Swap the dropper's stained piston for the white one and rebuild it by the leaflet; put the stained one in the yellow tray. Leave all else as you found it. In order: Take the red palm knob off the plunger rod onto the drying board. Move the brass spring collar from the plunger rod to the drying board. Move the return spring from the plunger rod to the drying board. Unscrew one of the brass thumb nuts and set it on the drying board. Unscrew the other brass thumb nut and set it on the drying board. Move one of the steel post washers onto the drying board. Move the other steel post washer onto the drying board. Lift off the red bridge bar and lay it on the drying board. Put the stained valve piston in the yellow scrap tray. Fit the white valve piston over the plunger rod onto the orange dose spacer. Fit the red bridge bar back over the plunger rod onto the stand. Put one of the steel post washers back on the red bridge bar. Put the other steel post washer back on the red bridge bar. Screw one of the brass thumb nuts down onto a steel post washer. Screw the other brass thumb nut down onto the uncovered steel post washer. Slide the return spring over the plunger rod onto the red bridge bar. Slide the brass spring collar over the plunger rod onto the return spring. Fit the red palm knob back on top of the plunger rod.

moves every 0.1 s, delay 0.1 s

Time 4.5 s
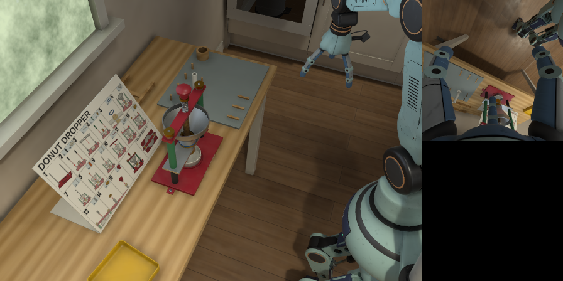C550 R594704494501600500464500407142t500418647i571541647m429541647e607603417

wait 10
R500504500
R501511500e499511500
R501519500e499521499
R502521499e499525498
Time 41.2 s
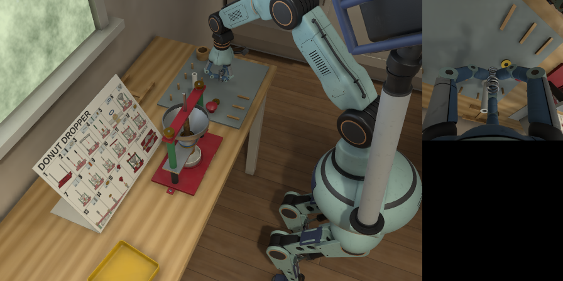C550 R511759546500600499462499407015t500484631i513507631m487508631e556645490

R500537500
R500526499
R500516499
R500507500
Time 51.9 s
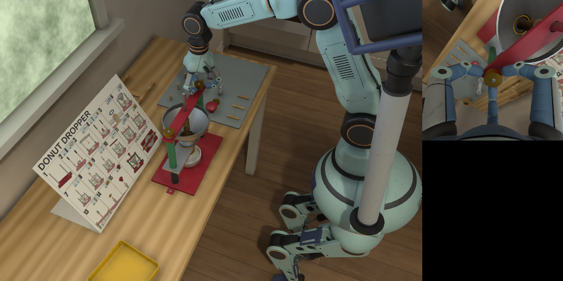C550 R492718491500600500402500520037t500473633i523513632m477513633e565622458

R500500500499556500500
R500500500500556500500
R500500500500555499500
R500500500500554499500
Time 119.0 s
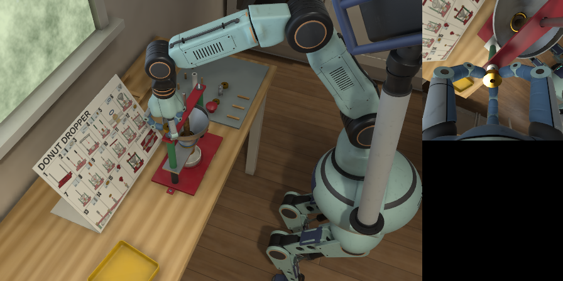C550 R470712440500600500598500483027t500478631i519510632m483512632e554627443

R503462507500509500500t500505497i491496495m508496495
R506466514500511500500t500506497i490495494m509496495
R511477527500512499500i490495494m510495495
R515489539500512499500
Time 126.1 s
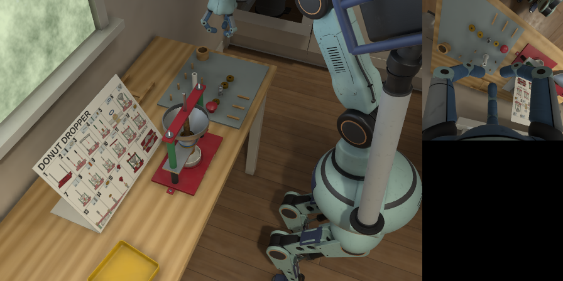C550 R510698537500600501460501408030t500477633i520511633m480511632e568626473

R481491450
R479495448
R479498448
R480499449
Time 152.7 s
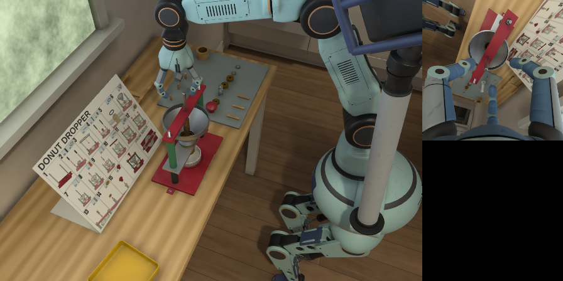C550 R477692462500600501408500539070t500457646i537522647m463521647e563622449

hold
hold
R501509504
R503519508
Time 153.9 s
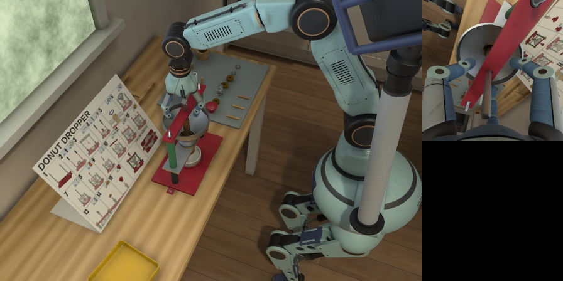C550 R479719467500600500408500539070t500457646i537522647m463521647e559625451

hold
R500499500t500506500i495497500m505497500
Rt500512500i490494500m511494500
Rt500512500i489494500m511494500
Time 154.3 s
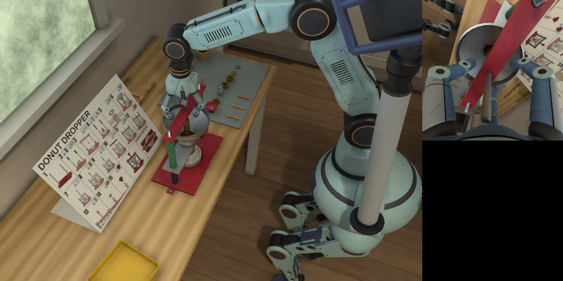C550 R479719467500600500408500539065t500460646i535520647m465520647e559625451

Rt500512500i489494500m511494500
Rt500502500i496498499m504498499
Rt500505498i493496497m507496497
Rt500508497i491494496m509493496
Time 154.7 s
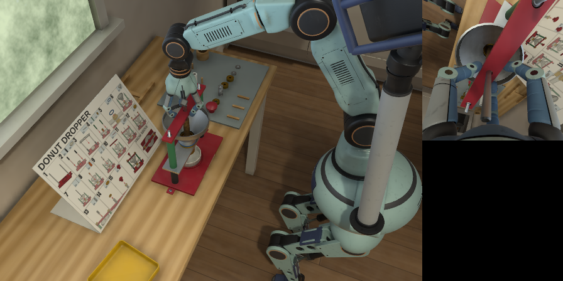C550 R479719467500600500408500539044t500469647i525515647m475515647e559625451

Ri493494497
Rt500510497i494494498
Rt500511497i497494499m504494498
hold
Rt500509497i498493498m503493498
hold
R500499500m502492498
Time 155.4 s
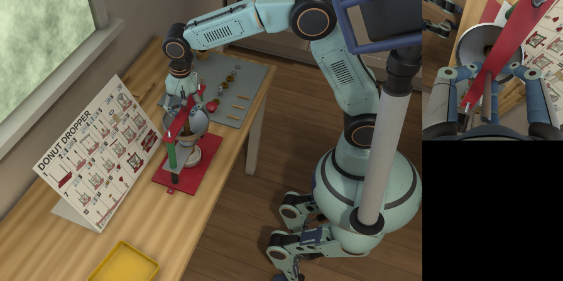C550 R479719467500600500408500539036t500470646i520514645m480514645e559625451

R500491500
R500482500
R500475500t500511497i499493499m501493499
R500471500
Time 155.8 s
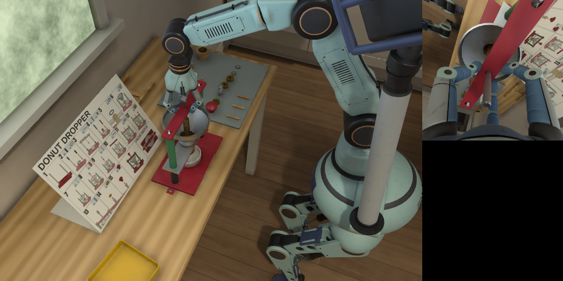C550 R479714467500600500408500539037t500470646i520513645m480513645e560624451

R500470500
R500469500
R500470500t500511496i500493498
R501471501
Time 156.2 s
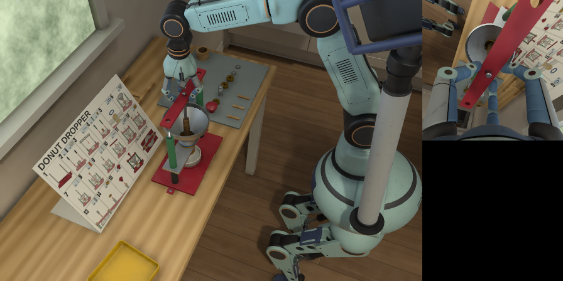C550 R479701467499600500408500539037t500469647i521513645m479513645e563622450

R504473505
R509477512t500510497i494496498m507495497
R519487523
R527495533
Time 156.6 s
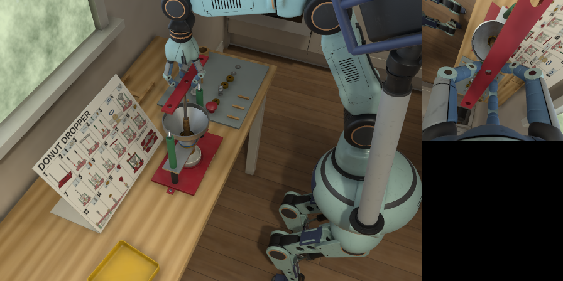C550 R482690470499600500408500539036t500469647i520513645m481513645e566620450

R533499540
R535500542t500510497i497494498m502494498
R535500543
R534501542i496495498m504495498
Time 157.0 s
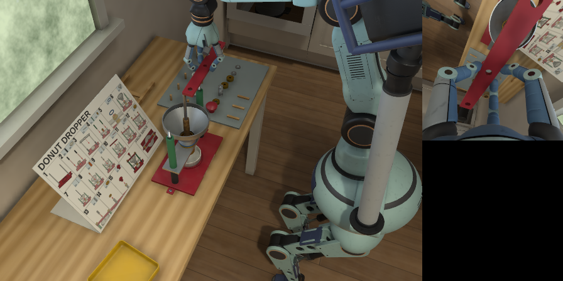C550 R497690487499600499408500539034t500470647i518513645m482513645e575617452

R535505543
R535509542
R533515540
R531521538
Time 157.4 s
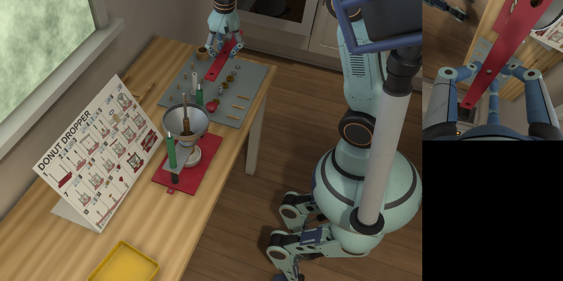C550 R512693506499600499408500539033t500470647i518513645m483514645e580615454

R529529535
R526536532
R521542526
R516548520
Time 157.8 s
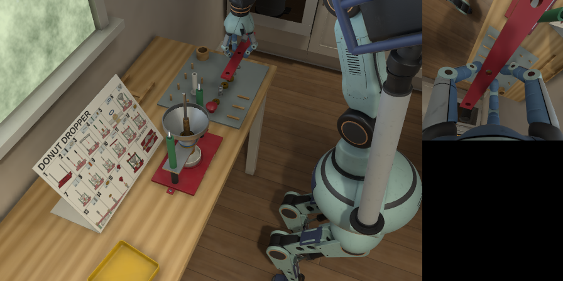C550 R523705519500600499408500539033t500470647i517514645m483514645e580616459

R512551514
R508552510i497494498m502494498
R505554506501501500500
R502553502
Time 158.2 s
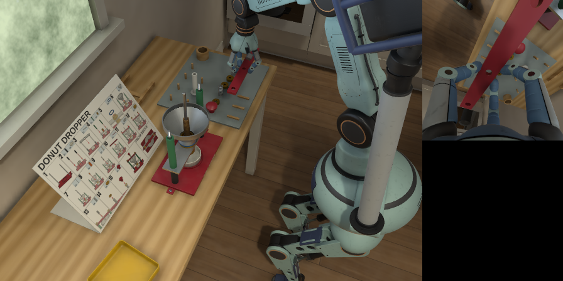C550 R529730526500600499408500539033t500470647i517513645m483513645e575620467

R501554500
R500553500
R500555499
R500553500
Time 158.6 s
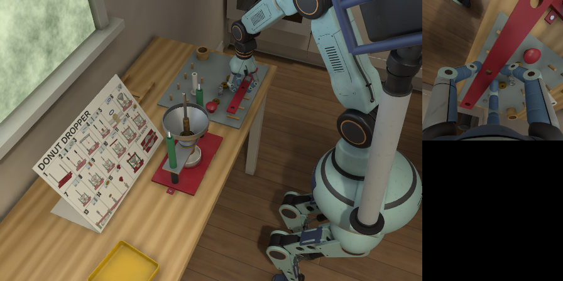C550 R530754526500600499408500539033t500470647i517513645m483513644e567628477

R500544500
R500535499
R500523499
R501513500
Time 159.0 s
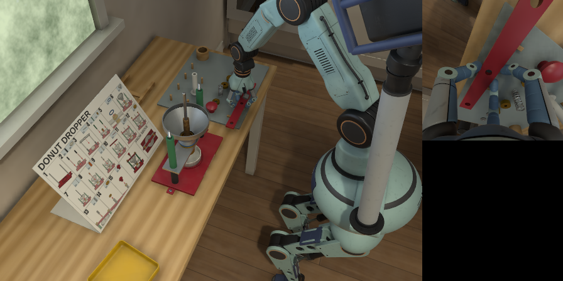C550 R529771526500600499408500539033t500470647i517513645m483513644e560638485

R500506500
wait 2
Rt500507498i499496499m502495499
R501500500t500503500i500498500m501498500
R501498500t500499500i501501500m499501500
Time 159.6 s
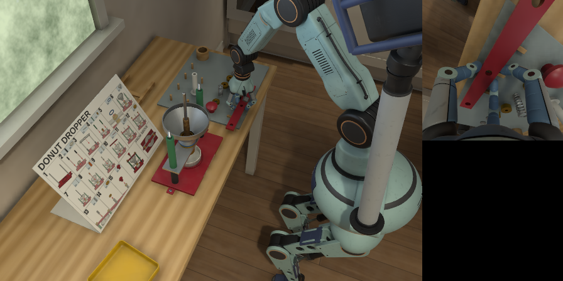C550 R529774526500600500408500539033t500470647i517514644m483513645e558640487

R500497500t500497500i503501500m497501500
Rt500495499i505502500m495502500
Rt500491499i513505501m486505501
Rt500493500
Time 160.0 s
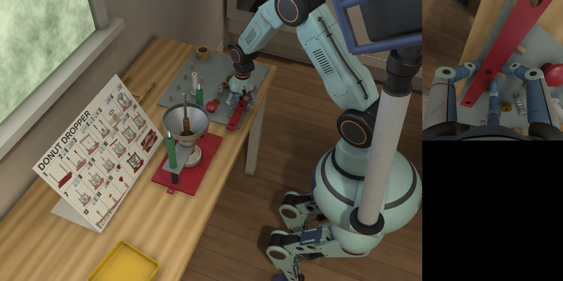C550 R529774526500600500408500539041t500466647i521515645m480515645e559640486

Rt500498500i510503501m490503501
R500498500i505501501
R500490500m498500501
R500480500t500506500i496497501m504497501
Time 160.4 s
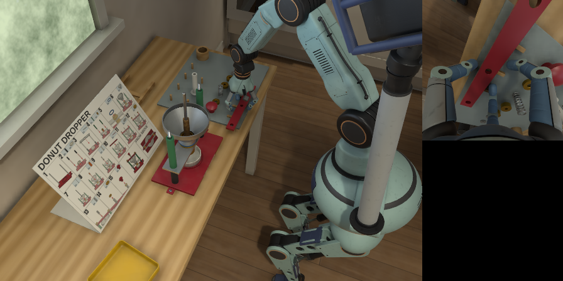C550 R529773526500600500408500539059t500462647i532519646m468519646e559640486

R500466500501497500500t500512500i491494500m509494500
R500454499502494500500t500512500i490494500m510494500
R500448499503490501500t500506500i496497500m504497500
R500445500505485502500t500504499i495497499m506497499
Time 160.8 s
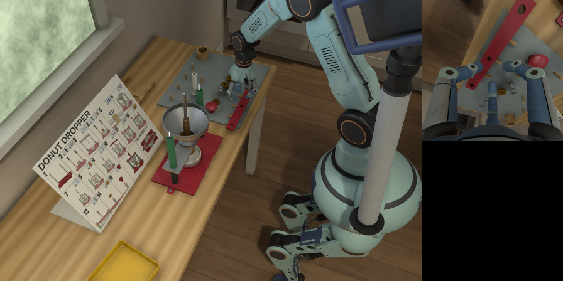C550 R529759526499600501406499535042t500472647i525514646m475514646e564631480

R501446499505484502500t500504500i497498500m504498500
R500445498505483502500t500503499i497499499m503498499
R498447497505483502500t500505499i494497498m506496498
R496447495505482502500t500501500i499500500m501499500
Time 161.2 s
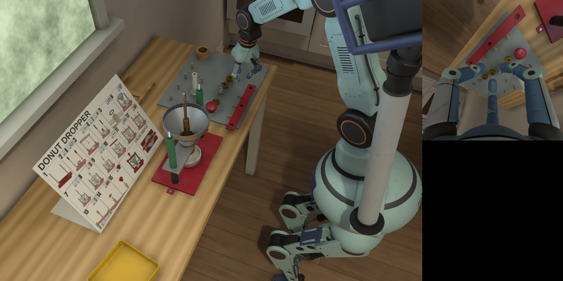C550 R529732526494599509401493508031t500477646i521512646m480512646e575620467

R493452491505482502500t500503499i496497499m505497499
R491455488506482502500t500499501i501500501m499501501
R488460485506483502500t500503499i496498499m504498499
R486465481505483502500t500499501i502501501m497502501
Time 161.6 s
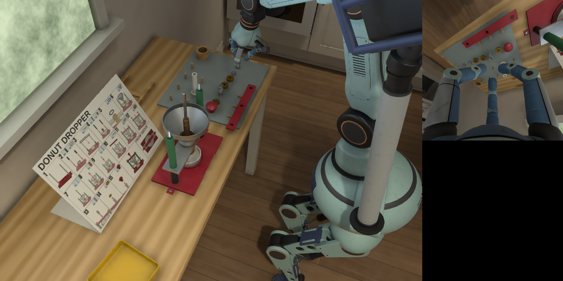C550 R526711522488598515402491481025t500479646i518510645m483510645e585614454

R483469478505482502500t500499501
R482473475505482502500
R479477471505482503500i501501501
R476481469505482503500
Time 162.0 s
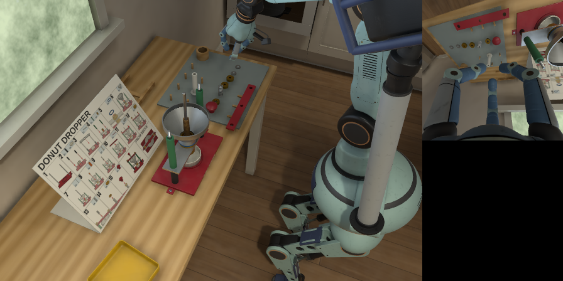C550 R518698512480596519411491455029t500478647i519511646m481511646e592611446

R473485465506482503500
R471489462505482503500
R470494459505482502500
R468498457505483502500
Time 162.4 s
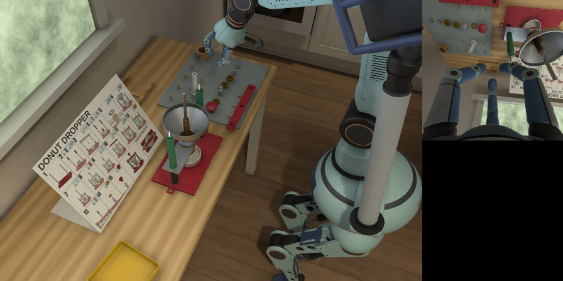C550 R506692496471594521427493432029t500478647i520511647m480511646e597610443

R467500456505483503500
R467502457504484503500
R468502458504484502500
R470502461504485502500
